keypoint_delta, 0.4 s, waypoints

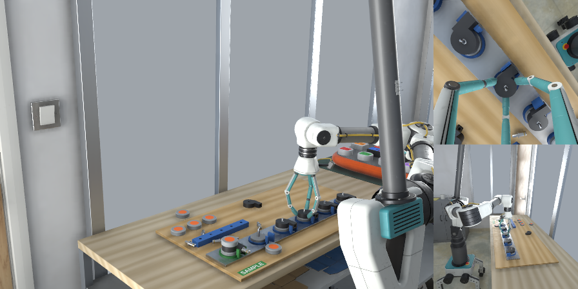R 305 692 1569, 0 100 -1, -47 -1 -88, 38, tips 0 -26 199, 22 13 199, -21 12 199. Base. Camera 742, 0 28 96, 100 -1 0

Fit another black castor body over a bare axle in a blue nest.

R499488501504499508496499493t500494500i505503500m495503500 B500500500
